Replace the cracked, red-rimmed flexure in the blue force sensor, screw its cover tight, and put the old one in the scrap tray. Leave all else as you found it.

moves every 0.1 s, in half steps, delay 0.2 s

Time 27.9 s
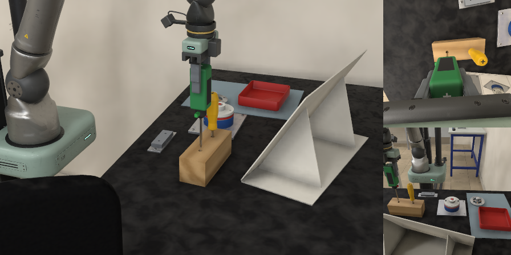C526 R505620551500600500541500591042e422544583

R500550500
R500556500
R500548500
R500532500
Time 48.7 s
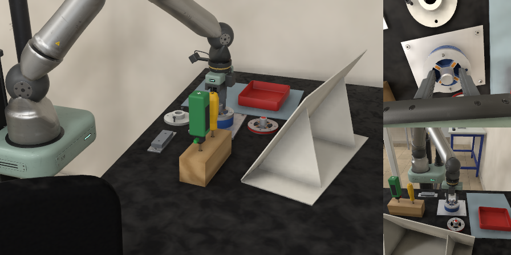C526 R521666625500600500543500590043e448559603

R477468507500518500506
R454484514500536500500
R435502520500552500504
R422514526500560500500
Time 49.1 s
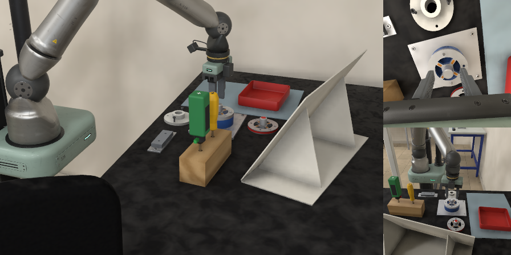C526 R518658626500600500549500587049e443555603

R418522527500562500504
R420530526501560502500
R428536524501558502500
R448536516500542500500
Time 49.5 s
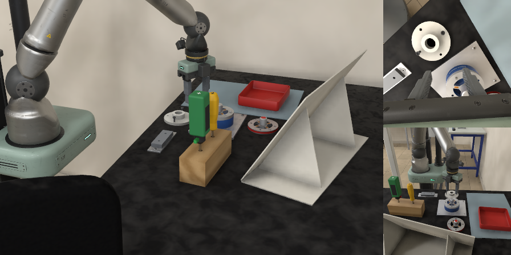C526 R502660631501600500582499558057e432548607

R471530509500522500500
R489518504
R496506501500502500500
hold
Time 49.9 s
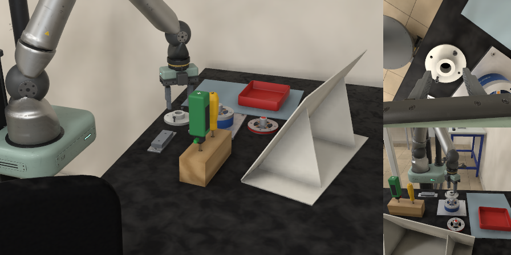C526 R490668635500600500596500528057e429547611

hold
R501514502
R501526502
R500530500
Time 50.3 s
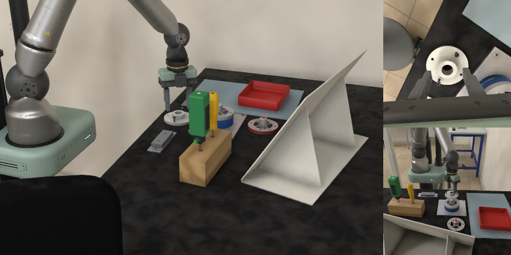C526 R490669635501600500596499528057e429548612

R499528498
R500516500
hold
R500500500
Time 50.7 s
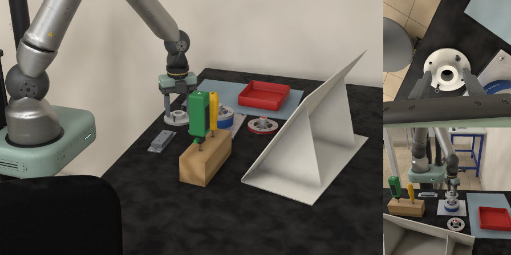C526 R490674636500600500596500528057e432549613

R500500500501500502460
R500500500501500502460
R500500500500500500460
R500500500500500500490
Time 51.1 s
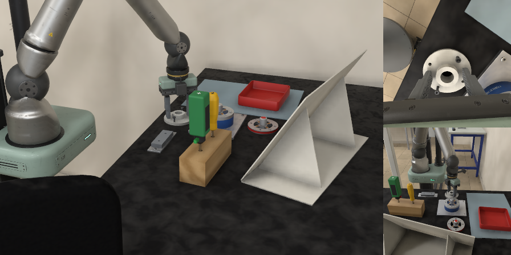C526 R490675636500600500596500528039e433550613

R500500500500500500490
R500500500500500500490
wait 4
R500482500
R504462499
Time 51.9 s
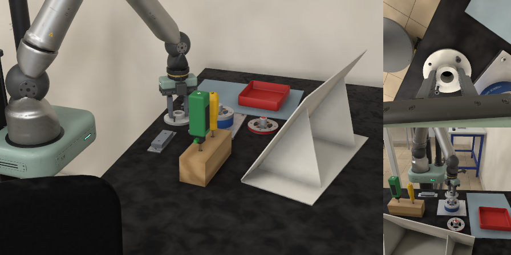C526 R490675636500600500596500528039e433550613

R515442495
R533432490
R555434481
R576444477
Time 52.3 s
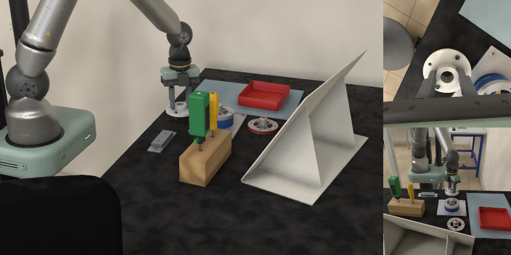C526 R493663634500600500596500528039e428547610

R587456471
R589468471
R580484474
R563500481
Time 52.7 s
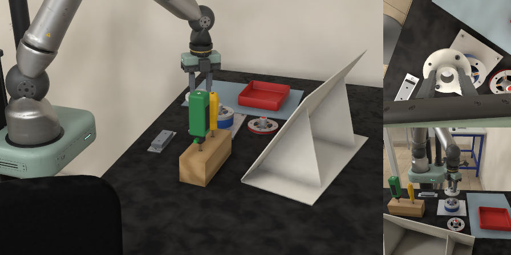C526 R509654629499600500596500528039e433549609

R536514489
R513522496e519512492
R502514499
R500504500
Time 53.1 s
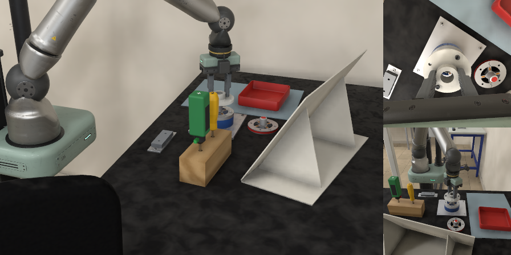C526 R521655625499600500596501528039e442555608

hold
hold
R500500500
R500504500
R500508500
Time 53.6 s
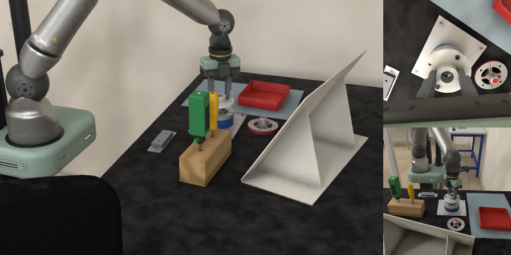C526 R521656625500600500596500528039e443555607

R498510501500502500500
R498510499
R499510498
R500512500
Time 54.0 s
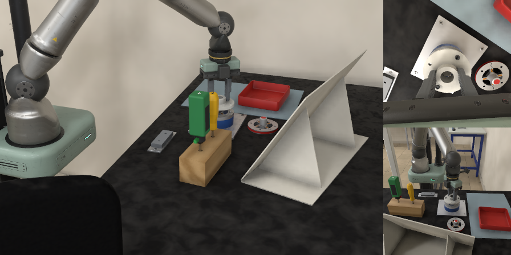C526 R521658625500600500596500527039e444556607

R500512500
R500510500
R500508500
R500508500
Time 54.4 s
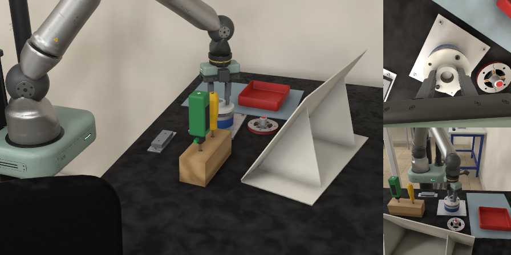C526 R521661625500600500596500527039e445557608

R500510500
R500510500
R500506500
hold
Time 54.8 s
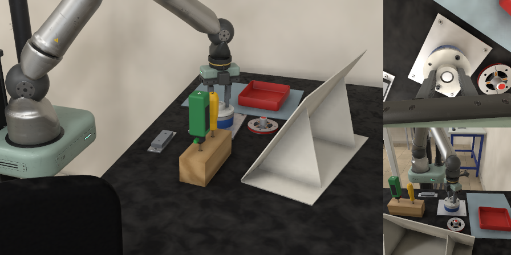C526 R521663625500600500596500527039e446557608

hold
R500502500500500500519
hold
hold
hold
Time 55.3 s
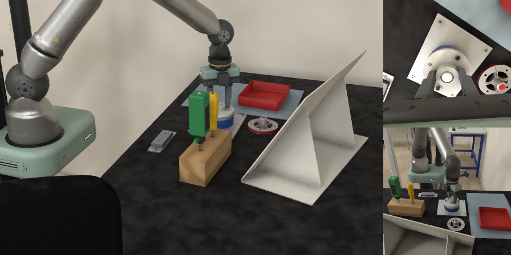C526 R521664625500600500596500527057e446557608

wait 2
R500478500
R499454498500500500503
R496426493500498500500
R491412484500496500508
